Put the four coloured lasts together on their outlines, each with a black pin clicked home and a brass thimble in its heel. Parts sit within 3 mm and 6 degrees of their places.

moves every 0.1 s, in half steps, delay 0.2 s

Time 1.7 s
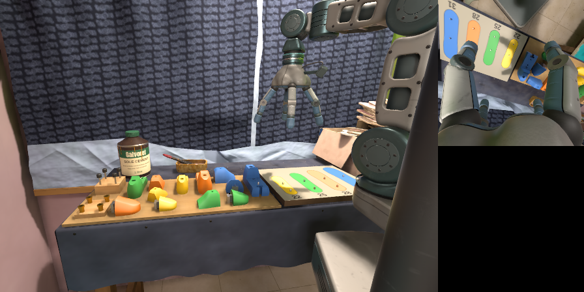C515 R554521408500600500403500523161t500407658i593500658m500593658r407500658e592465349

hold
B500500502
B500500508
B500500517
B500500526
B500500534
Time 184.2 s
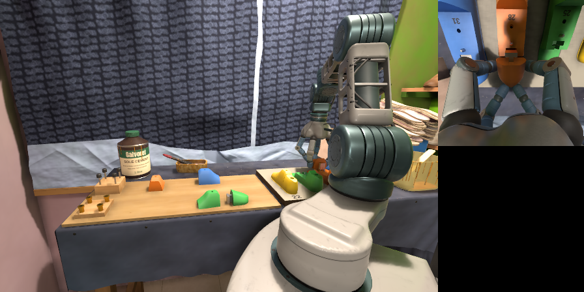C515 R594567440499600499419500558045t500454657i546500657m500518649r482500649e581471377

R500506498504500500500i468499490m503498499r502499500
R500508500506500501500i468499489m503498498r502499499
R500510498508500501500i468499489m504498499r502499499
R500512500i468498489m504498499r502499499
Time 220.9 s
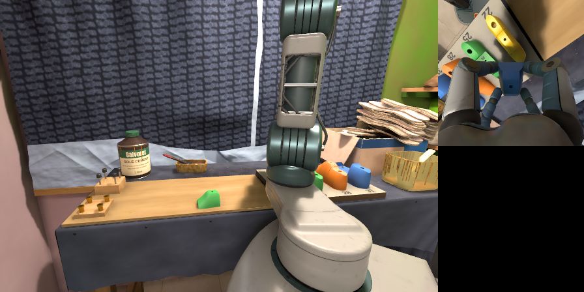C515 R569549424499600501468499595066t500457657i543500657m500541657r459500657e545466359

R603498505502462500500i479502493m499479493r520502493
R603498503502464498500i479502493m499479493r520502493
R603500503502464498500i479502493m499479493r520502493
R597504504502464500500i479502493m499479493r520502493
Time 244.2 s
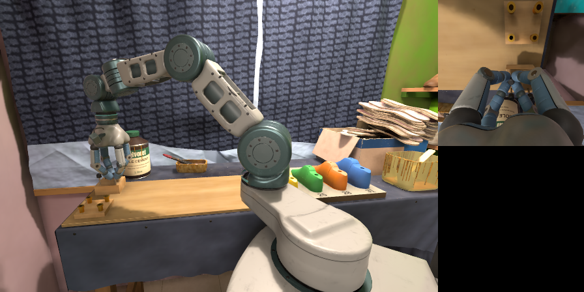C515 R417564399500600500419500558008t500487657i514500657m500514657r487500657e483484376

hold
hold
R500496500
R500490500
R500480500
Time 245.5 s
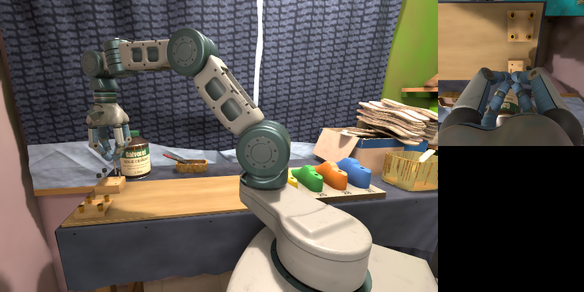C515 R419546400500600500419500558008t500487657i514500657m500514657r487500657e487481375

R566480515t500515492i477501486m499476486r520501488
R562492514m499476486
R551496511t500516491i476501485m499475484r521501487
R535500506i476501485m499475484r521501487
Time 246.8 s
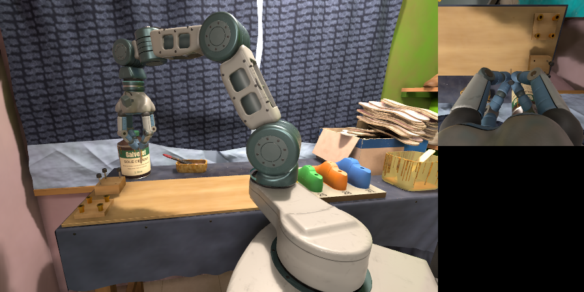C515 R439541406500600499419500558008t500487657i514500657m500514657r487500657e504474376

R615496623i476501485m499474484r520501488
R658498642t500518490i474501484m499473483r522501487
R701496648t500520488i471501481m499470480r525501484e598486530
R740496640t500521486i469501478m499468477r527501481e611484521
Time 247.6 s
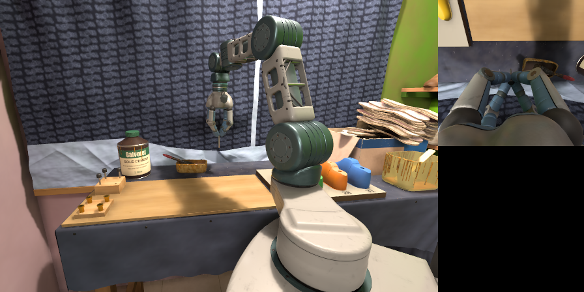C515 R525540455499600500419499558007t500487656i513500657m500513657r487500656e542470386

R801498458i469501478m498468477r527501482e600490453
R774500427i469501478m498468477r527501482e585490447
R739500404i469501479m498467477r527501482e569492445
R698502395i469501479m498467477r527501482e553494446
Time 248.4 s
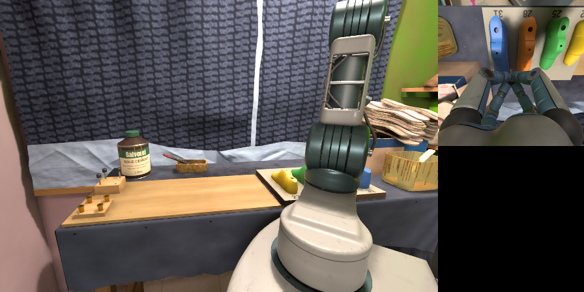C515 R616540425499600501419499558007t500487656i513500657m500513657r487500656e573467367

R513502487i469501479m498467477r527502483
Ri469501479m498467477r526502483
R498498500500502498500t499521487i469502479m498467477r526502483
Rt499521487i469502479m498467477r526502483
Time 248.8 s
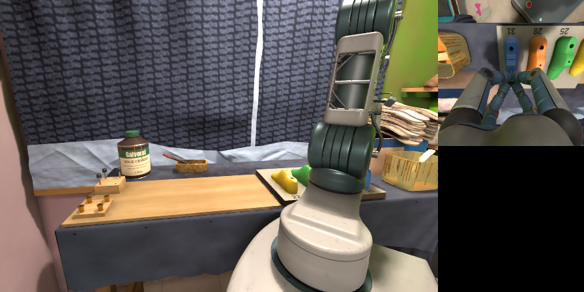C515 R619541421500600500419499558007t500487656i513500657m500513657r487500657e575466366

Rt499521487i469502479m498467477r526502483
R500502502t499521487i469502479m498467477r526502483
R500504500502500504500t499521487i469502479m498467477r526502483
R500508500504500504500t499521487i469502479m498467477r526502483
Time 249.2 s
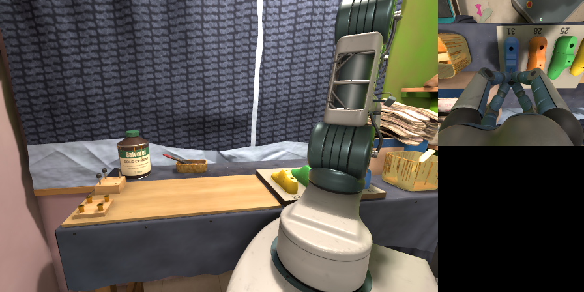C515 R619541422500600501419500559007t500487656i513500657m500513657r487500657e574466366

R502510498t499521487i469502479m498467477r526502483
R500510500t499521487i469502479m498467477r526502483
R500510500t499521487i469502479m498467477r526502483
R500512500t499521487i469502479m498467477r526502483
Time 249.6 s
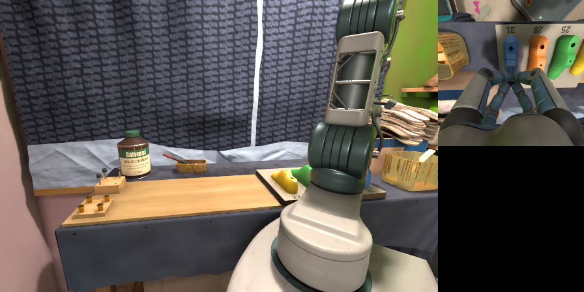C515 R619543421499600502419498559007t500487656i513500657m500513657r487500657e575466365

R498512500t499521487i469502479m498467477r526502483
R498512500t499521487i469502478m498467476r526502483
R500512500t499521487i469502478m498467476r526502483
R500512500t499521487i469502478m497467476r526502483
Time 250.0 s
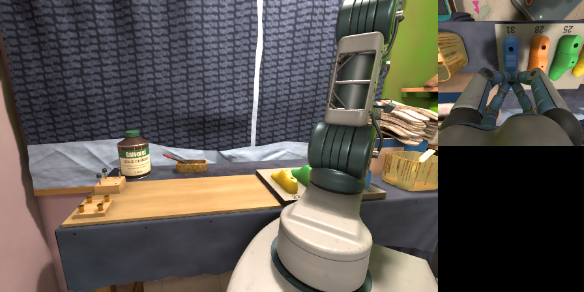C515 R619545421499600502419498559007t500487656i513500657m500513657r487500657e575466365

R500510500t499521487i469502478m497467476r526502483
R500510500t499521487i469502479m497467476r526502483
R500512500t499521487i469502479m497467476r526502483
R500512500t499521487i469502479m497467476r526502483
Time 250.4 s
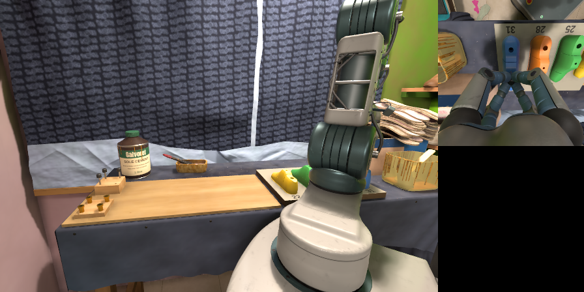C515 R619547421499600502419498559007t500487656i513500657m500513657r487500657e575466366

R500516500t499521487i469502479m497467476r526502483
R500518500t499521487i469502479m497467476r526502483
R500514500t499521487i469502479m497467476r526502483
R500500500t499521487i469502479m497467476r526502483
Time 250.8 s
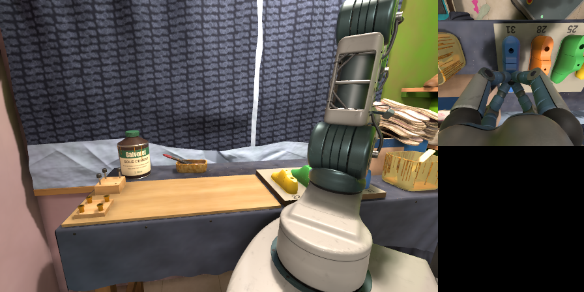C515 R619549421499600502419498559007t500487656i513500657m500513657r487500657e576466366

Rt499521487i469502479m497467476r526502483
Rt499521487i469502479m497467476r526502483
Rt499521487i469502479m497467476r526502483
Rt499521487i469502479m497467476r526502483
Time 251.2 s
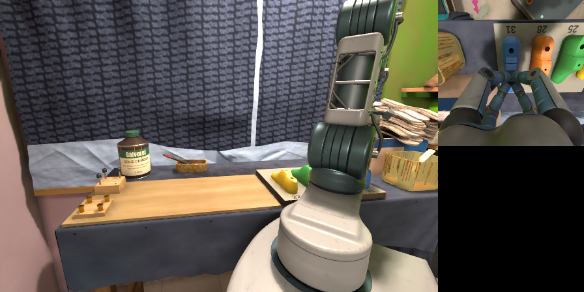C515 R619549421499600502419498559008t500487657i513500657m500514657r487500657e576466366

Rt499521487i469502479m497467476r526502483
Rt499520488i471502480m497468478r525502484
Rt500510495i485501492m498484491r513501494
Rt500499500i501500500m500501500r499500500
Rt500498500i502500500m500502500r498500500
R498500500t500496500i504500500m500504500r496500500
Rt500496499i504500499m500504499r496500499
hold
Rt500498500m500503500r498500500
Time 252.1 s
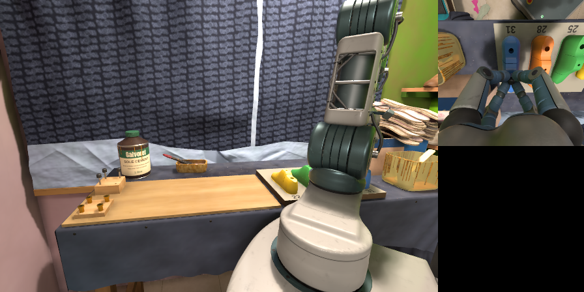C515 R619549422499600502419498559017t500482656i518500657m500518657r482500657e575466366

Rt500498501i502500500
R500496500i501500501r498500501
R500492500i501500501
R500488500498500500500
R500488500
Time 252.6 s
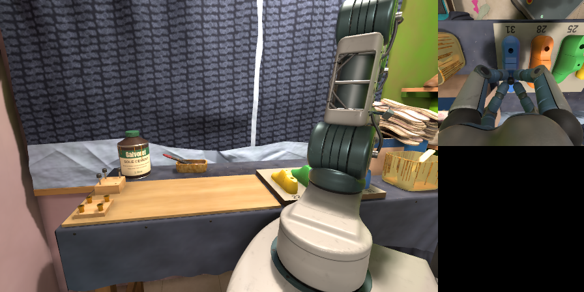C515 R619549422499600502419498559021t500480657i520500657m500520657r481500657e575466366

R500488500
R500488500
R500488500498500498500t500504500i495500500m500496500r505500500
R500488500
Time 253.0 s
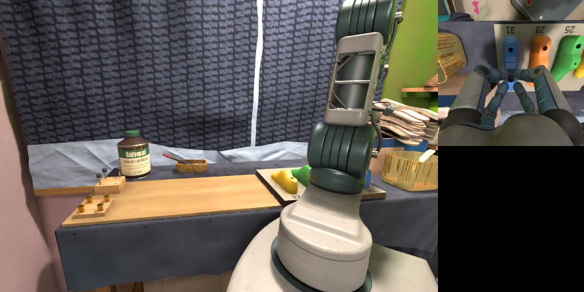C515 R619546421499600501419498559021t500480657i520500658m500520657r480500657e575466366

R500488502t500504500i495500500m500495500r505500500
R500492500t500504500i494500500m500495500r505500500
R500496500t500504500i495500500m500495500r505500500
Rt500504500i494500500m500495500r505500500
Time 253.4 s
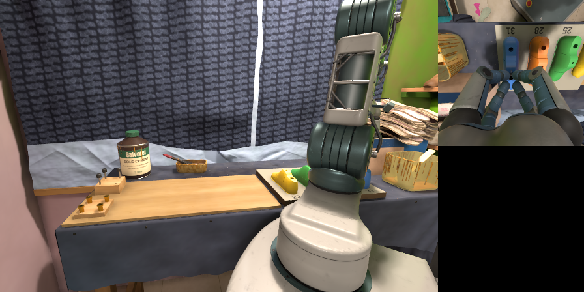C515 R619544422499600500419499559012t500485657i515500658m500515657r485500657e575466366

R500502500t500504500i494500500m500495500r505500500
R500506500t500505500i494500499m500495500r505500500
R500510500t500505500i494500499m500494499r506500499
R500512500t500506500m500493499r506500499
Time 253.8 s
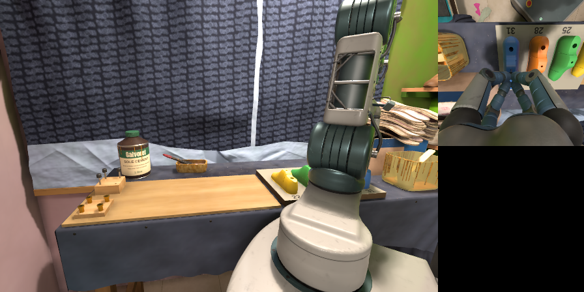C515 R619544422499600500419499559006t500488658i511500659m500512658r488500658e575466366

R500512500t500505497i491500496m500492496r508500496
R500512500t500507496i488500494m500489494r511500494
R500514500t500507495i487500493m500488493r512500493
R500518500r511500494
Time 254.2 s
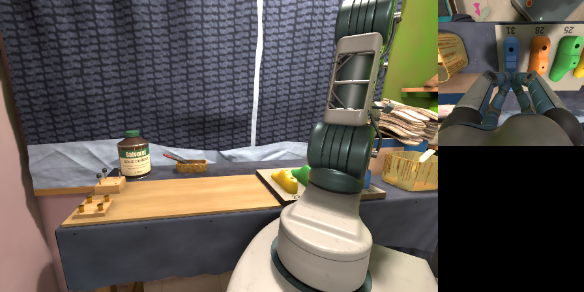C515 R619546422499600501419499559003t500489658i510500659m500511659r490500659e575466367

R500522500
R498524500
R498528500
R500524500
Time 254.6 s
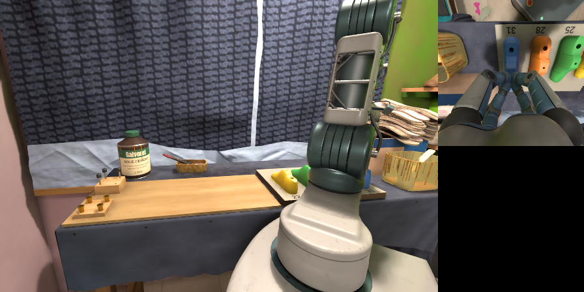C515 R619547422499600501419499559002t500489658i510500659m500510658r490500658e575466367

R500522498
R500522500
R500522500
R500520500
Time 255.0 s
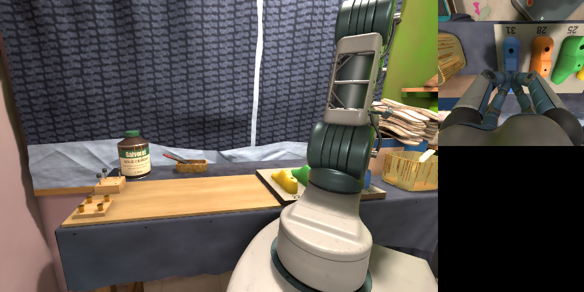C515 R619550421499600501419499559002t500489658i510500659m500510659r490500659e576467367

R500520500
R500518500
hold
hold
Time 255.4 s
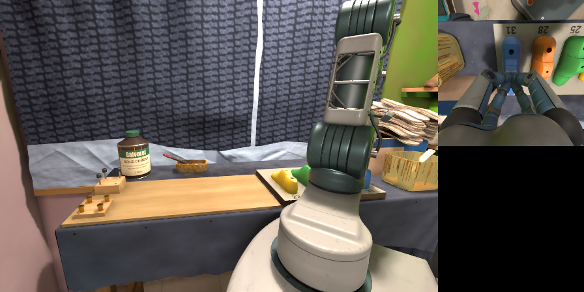C515 R619552422499600501419499559002t500489658i510500659m500510658r490500658e576467368

R498500500t500504498i492500497m500493497r507500497
R496488500t500501500i499500500m500499500r501500500
R482470500t500496500i505500500m500505500r495500500
R466458500t500488499i513500498m500512499r487500499
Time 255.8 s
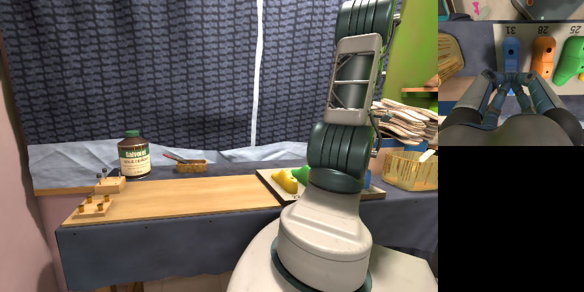C515 R619550422499600500419499559004t500488659i511500660m500511659r489500659e575467367

R442464502i511500498
R420480502m500508499r492500499
R402492502498498500500t500498500
R391496499
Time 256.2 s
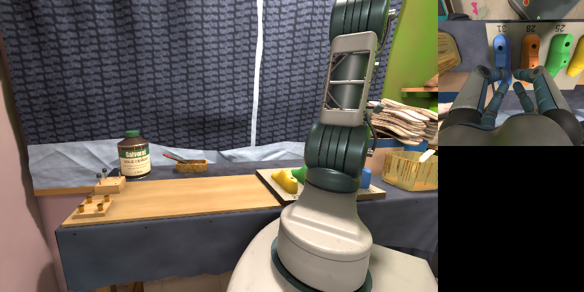C515 R605544422500600501419499559026t500477657i522500658m500522658r478500658e568465363

R387500500
R387500500
R387500500
R387500498
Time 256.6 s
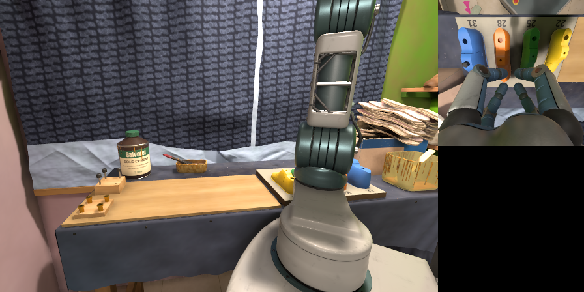C515 R585544422500600500419500558026t500478657i523500658m500523658r478500658e556465357

R387500498
R389500498
R389500498
R389500498
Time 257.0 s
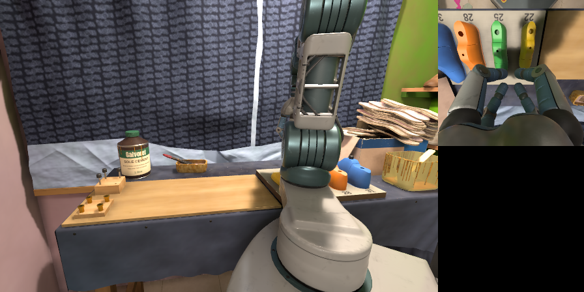C515 R558544421500600500419500558026t500478657i523500658m500523658r478500658e548466352

R387500496
R387500496
R387500496
R389500496
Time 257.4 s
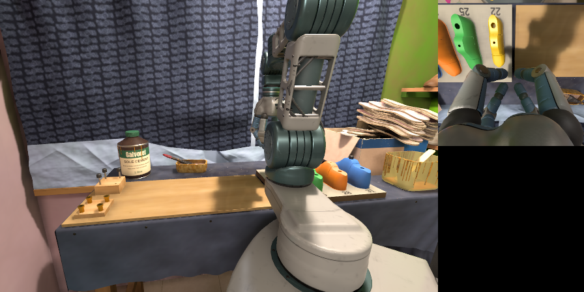C515 R537544421500600500419500558026t500478657i523500658m500523658r478500658e541467350

R389500496
R389500494
R389500494
R389500494
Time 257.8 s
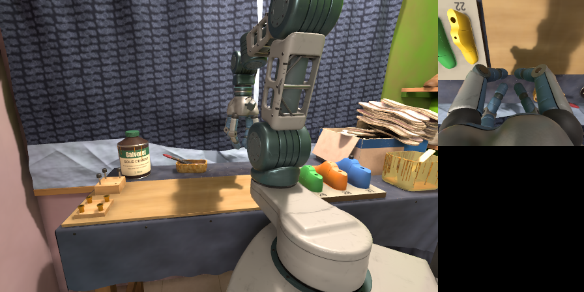C515 R514544419500600500419500559026t500478657i523500658m500523658r478500658e535466352

R387500494
R387500492
R389500492
R389500492
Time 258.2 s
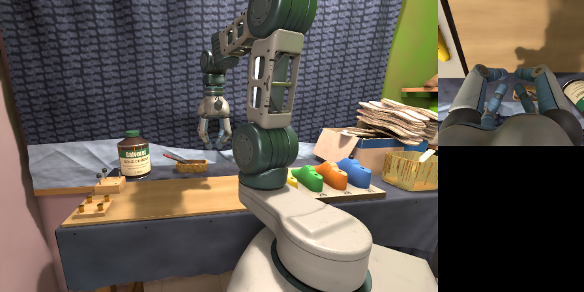C515 R490544418500600500419500558026t500478657i523500658m500523658r478500658e525465357

R389500492500498500500
R388500490
R388500490
R390500489
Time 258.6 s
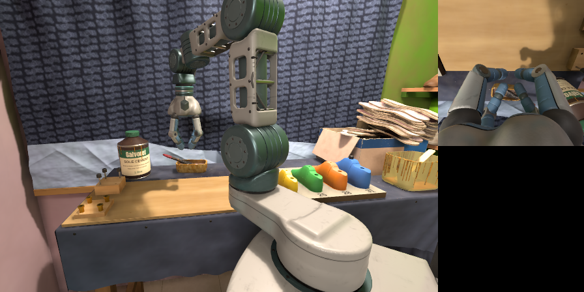C515 R466544416501600499418501558026t500478657i523500658m500523658r478500658e512466363

R390502489
R388502490
R388506488
R392512487
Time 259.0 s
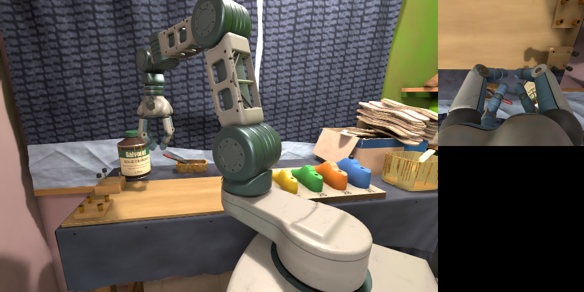C515 R443544414501600499418501558026t500478657i523500658m500523658r478500658e496470368

R402528488
R415544491
R433558493
R451564495
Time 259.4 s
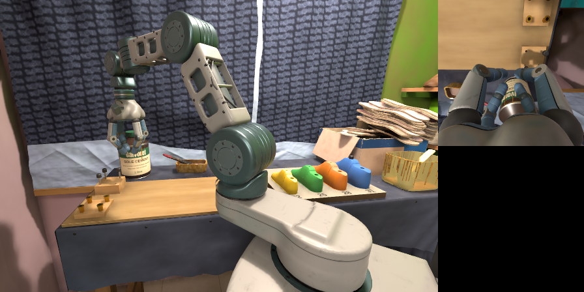C515 R422550411501600499418501558026t500478657i523500658m500523658r478500658e480477371

R474560497
R488548501
R498532500
R500520500
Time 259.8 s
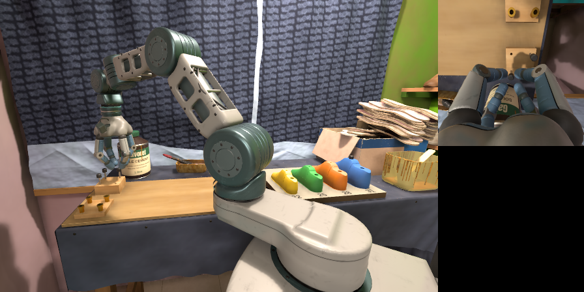C515 R414563410500600499418501558026t500478657i523500658m500523658r478500658e474482372

hold
hold
hold
R502500502
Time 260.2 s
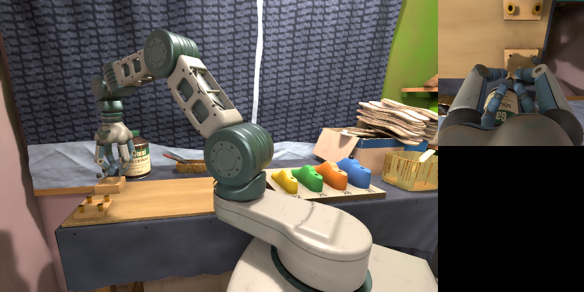C515 R414564410500600500418500558026t500478657i523500658m500523658r478500658e474482373

R504502502t500505500i494500500m500494500r506500500
hold
Rt500505500i494500500
Rt500505500i494500500m500494500r506500500
Rt500505500i494500500m500494500r506500500
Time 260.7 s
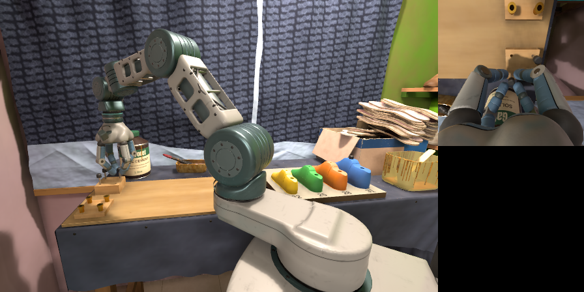C515 R415565410500600499418500558017t500482658i518500658m500518658r483500658e474482373

Rt500505500i494500500m500494500r506500500
Rt500504498i493500497m500493497r507500497
Rt500511493i481500488m500481488r519500488
Rt500519487i470500479m500471479r529500479
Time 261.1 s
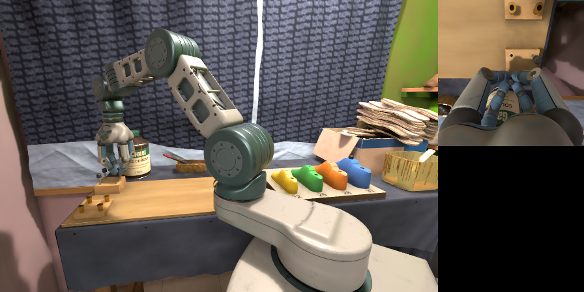C515 R415564411500600500418500558011t500485658i515500659m500515659r485500659e474482373

Rt500521487i468500477m500468477r532500477
Rt500519488m500469478r531500478
hold
hold
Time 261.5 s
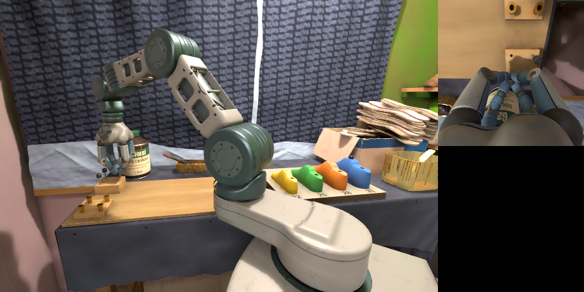C515 R415565411500600500418500558007t500487656i513500657m500513657r487500657e474482373

R500494500
R500486500
R500474500
R500464500
R500450500
R502438500
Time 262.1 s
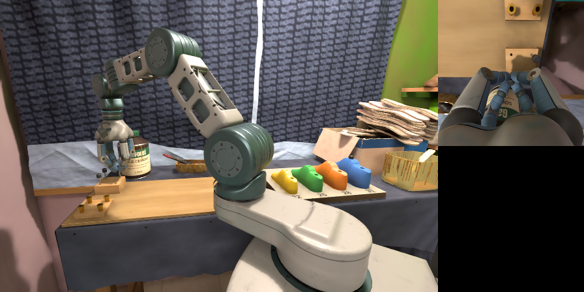C515 R415560411500600500418500558007t500487656i513500657m500513657r487500657e475481372

R512428503
R525426505
R547434509
R568448513
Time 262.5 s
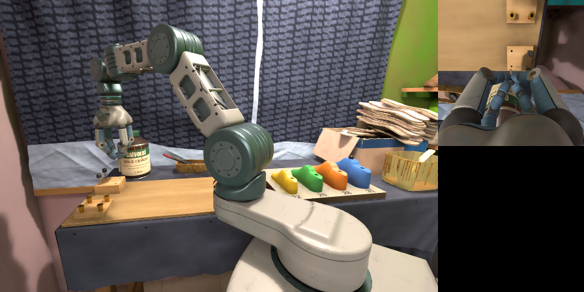C515 R417545411500600500418500558007t500487656i513500657m500513657r487500657e478479371

R588466515
R602482517
R610494517
R612498516
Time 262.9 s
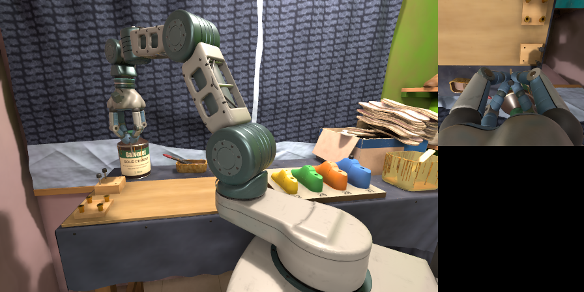C515 R435538414499600500418500558007t500487656i513500657m500513657r487500657e491472369

R612500516
R612500514e577484484
R612500512
R612498512
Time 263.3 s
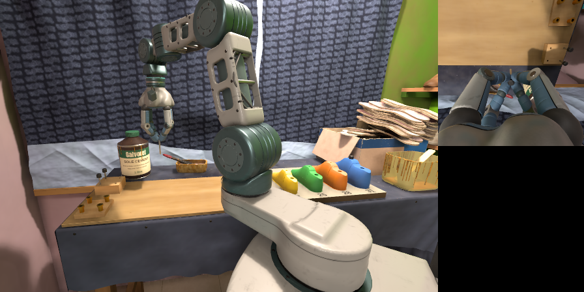C515 R458538417499600500418500558007t500487656i513500657m500513657r487500657e508467365

R612498510
R614500510
R613500508
R611500506
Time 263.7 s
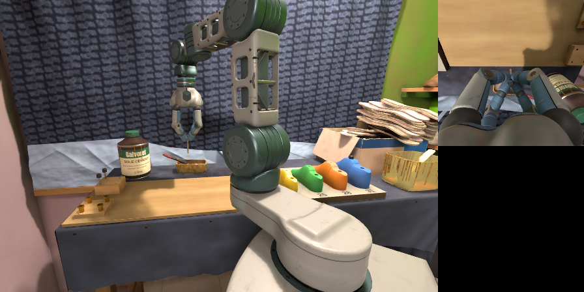C515 R479537419499600500418499558007t500487656i513500657m500513657r487500657e522465360

R611498504
R611500504
R611500504
R611500502t500518489i469500477r531500478
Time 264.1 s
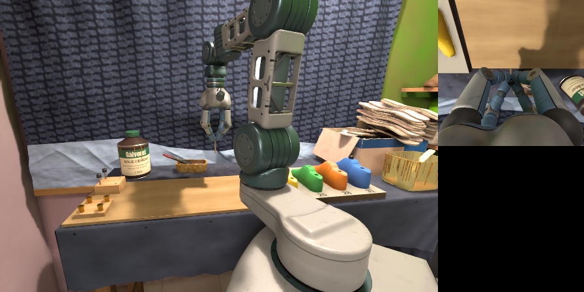C515 R506537421499600500418500558007t500487656i513500657m500513657r487500657e532466354

R613498502
R613500500
R612500498
R610500496
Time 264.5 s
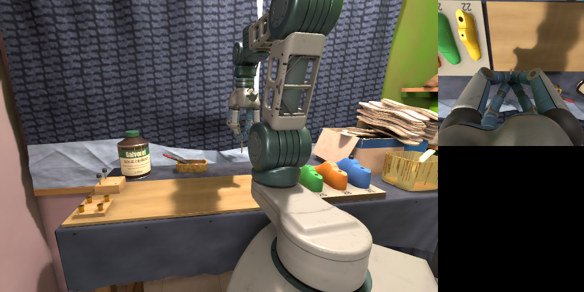C515 R529537421499600500418500558007t500487656i513500657m500513657r487500657e539467350

R612498496
R612500496
R612500494
R612500492
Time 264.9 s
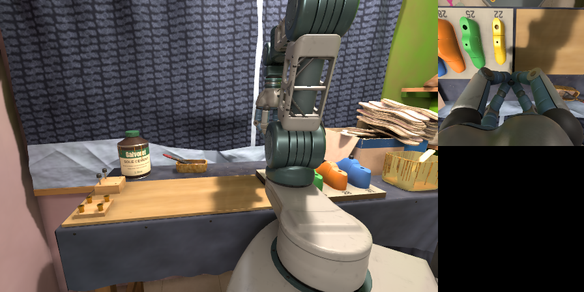C515 R550537420499600500418500558007t500487656i513500657m500513657r487500657e545467349

R612500492
R612500492
R606502491
R599504490
